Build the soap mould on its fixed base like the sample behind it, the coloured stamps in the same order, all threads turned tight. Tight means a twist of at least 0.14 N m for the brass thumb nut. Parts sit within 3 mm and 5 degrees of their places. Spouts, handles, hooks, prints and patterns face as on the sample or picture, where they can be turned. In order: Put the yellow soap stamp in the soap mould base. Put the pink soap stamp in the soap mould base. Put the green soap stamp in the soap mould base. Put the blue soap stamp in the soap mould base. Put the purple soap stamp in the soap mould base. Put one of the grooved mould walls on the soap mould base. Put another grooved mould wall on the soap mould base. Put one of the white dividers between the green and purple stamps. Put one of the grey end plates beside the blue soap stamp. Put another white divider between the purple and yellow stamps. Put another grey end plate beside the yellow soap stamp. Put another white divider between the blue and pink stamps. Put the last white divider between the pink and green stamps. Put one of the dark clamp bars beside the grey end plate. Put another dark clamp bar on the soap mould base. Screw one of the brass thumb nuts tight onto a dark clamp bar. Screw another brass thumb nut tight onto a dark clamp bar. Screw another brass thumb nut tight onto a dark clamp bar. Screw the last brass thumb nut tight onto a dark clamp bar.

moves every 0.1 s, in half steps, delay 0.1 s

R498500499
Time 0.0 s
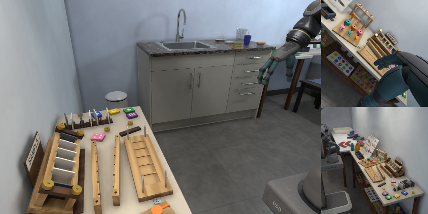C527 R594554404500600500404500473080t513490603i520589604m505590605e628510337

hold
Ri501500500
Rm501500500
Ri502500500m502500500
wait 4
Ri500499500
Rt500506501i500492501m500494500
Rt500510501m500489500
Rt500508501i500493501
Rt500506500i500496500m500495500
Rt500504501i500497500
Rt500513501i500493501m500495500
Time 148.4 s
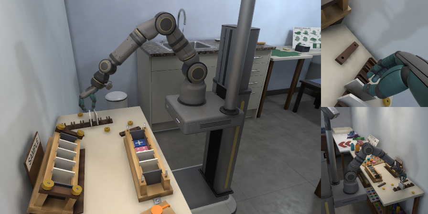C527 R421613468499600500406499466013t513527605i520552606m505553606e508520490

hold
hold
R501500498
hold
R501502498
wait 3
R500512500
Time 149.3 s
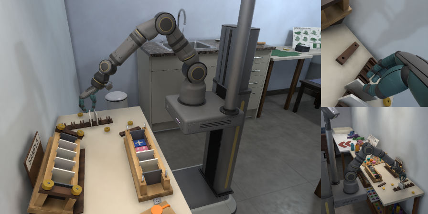C527 R421613467499600500406499466013t513527605i520552606m505553606e508520489

R498524499
R498532499
R497532501
R500526500
R500520500
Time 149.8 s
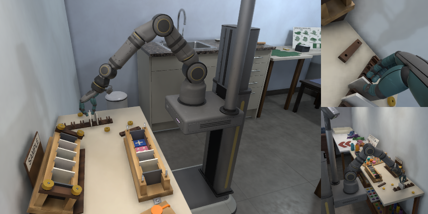C527 R421619467500600500406500466013t513527605i520552606m505553606e505523491

hold
hold
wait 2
Rt500505500i500493500m500494500
hold
Rt500505500i500492499m500494499
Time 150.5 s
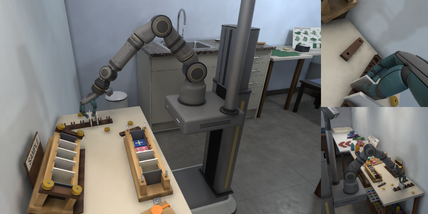C527 R421620467500600500406499466008t513528605i521549606m505550606e504523491

Rt500505500i499494499m500494499
Rt500502499i499497499m500499499
Rt501509497i498494498m500497498
Rt502517493i498491496m500494496
Rt502521491i497489496m499491496
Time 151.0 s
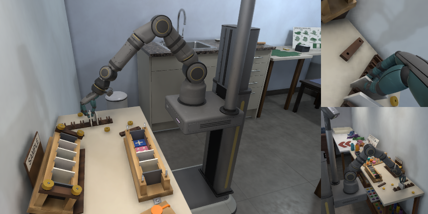C527 R421620467499600500406499466001t513531605i520544606m505546605e504523491

Ri497489495m499492496
Rm499492496
R499496502
R499478502
R502456501
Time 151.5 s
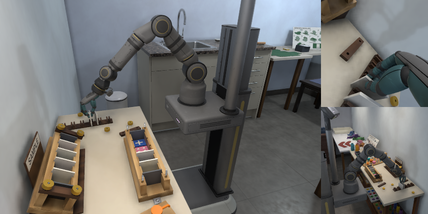C527 R421620467499600500406499466000t513532604i520544606m505545605e504523491

R505422498501496498500
R514398490501490498500
R542398470500472500500
R573418449500454500500
R598442433500440500500
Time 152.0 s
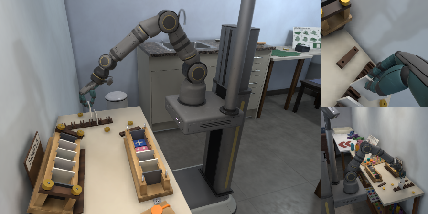C527 R425603464500600500409500458000t512532604i520544606m505545605e516516490

R608460423500432500500
R613472419499428497500
R614480417499424497500
R615486415499424497500
R617492416500424500500
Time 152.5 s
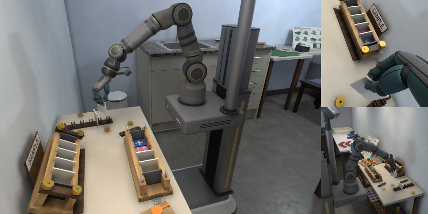C527 R448596448500600500440500420000t512532604i520544606m505545605e527511493

R617496416500424500500
R617500416500424500500
R617506416499424497500
R616512418499426497500
R610524422499430497500
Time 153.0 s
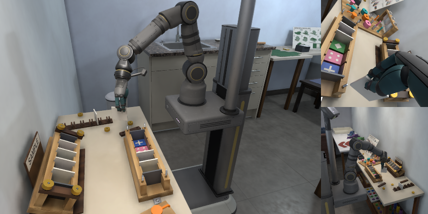C527 R472596431500600500490500400000t512532604i520544606m505545605e530510491

R597534430498438499500
R569544450498456499500
R537548473498474499500
R514536490
hold
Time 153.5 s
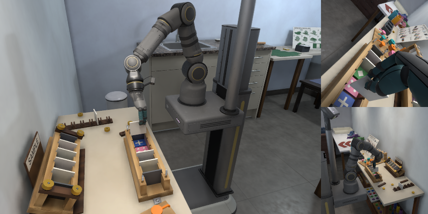C527 R488603419500600499525499403000t512532604i520544606m505545605e525512488

R500504500500500500500
R499500502
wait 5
R497498503
hold
hold
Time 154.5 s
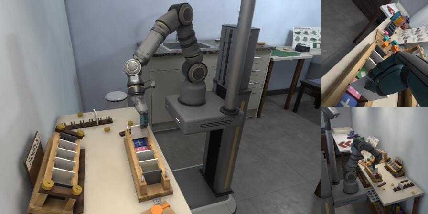C527 R488605419500600499526499403000t512532604i520544606m505545605e524512488

hold
hold
R500504500498502499500
R499508502496504501500
R501512503
R499512502t504520491
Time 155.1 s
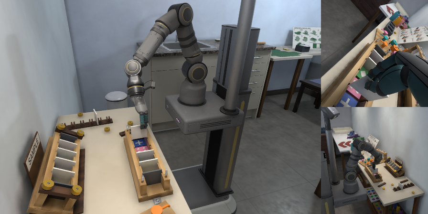C527 R488606419500600498524498403000t512532604i520544606m505545605e524512488

R499514502498502499500
R500514500
hold
hold
hold
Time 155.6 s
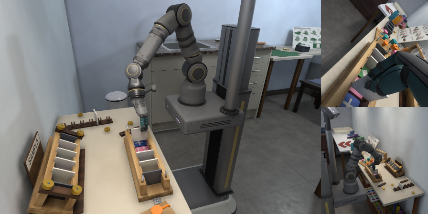C527 R488608419500600497524497403000t513533604i520544606m505545605e523513488

R497500501
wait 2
R499514502e494504492
R499530502
R499542502
R499544502
R500536500
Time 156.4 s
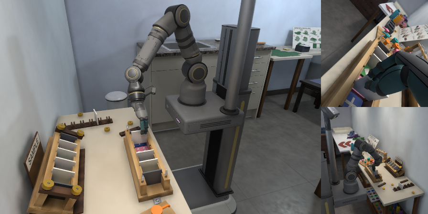C527 R488613419500600497524497403000t513533604i520544606m505545605e519515486

R500526500
R499516502
hold
R499502502
hold
